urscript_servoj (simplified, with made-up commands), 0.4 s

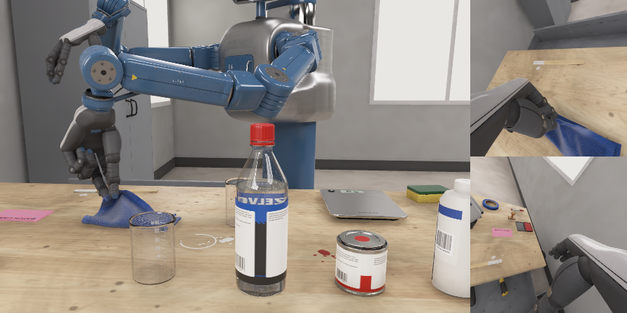R joints 86 30 -67 103 56 -97 64, 777 -63 1225, 0 0 -100, 100 0 0, 136, tips 21 -15 175, 30 148 177, 6 149 178, -18 150 173, -40 147 146. L joints 67 31 -47 53 72 -94 -72, 879 381 965, -2 34 -94, -8 94 34, 0, tips 22 -55 178, 34 -71 178, 13 -74 178, -14 -61 80, -31 -59 73. Torso joints 435. Camera 1197 1218 1199, -62 -76 -18, -77 64 0
right: servoj([1.5016, 0.5230, -1.1674, 1.8035, 0.9739, -1.6959, 1.1128])
right: rq_move(0)
right: set_thumb([0.021, -0.015, 0.175])
right: set_index([0.030, 0.148, 0.177])
right: set_middle([0.006, 0.149, 0.178])
right: set_ring([-0.018, 0.150, 0.173])
right: set_little([-0.040, 0.147, 0.146])
left: servoj([1.1631, 0.5349, -0.8221, 0.9197, 1.2499, -1.6459, -1.2610])
left: rq_move(255)
left: set_thumb([0.022, -0.055, 0.178])
left: set_index([0.034, -0.071, 0.178])
left: set_middle([0.013, -0.074, 0.178])
left: set_ring([-0.014, -0.061, 0.080])
left: set_little([-0.031, -0.059, 0.073])
set_torso([0.435])

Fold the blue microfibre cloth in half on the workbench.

left: servoj([1.1776, 0.5389, -0.8090, 0.8879, 1.2639, -1.6556, -1.2909])
left: set_thumb([0.027, -0.100, 0.156])
left: set_index([0.028, -0.050, 0.169])
left: set_middle([0.007, -0.055, 0.167])
left: set_ring([-0.014, -0.061, 0.079])
left: set_little([-0.030, -0.059, 0.073])
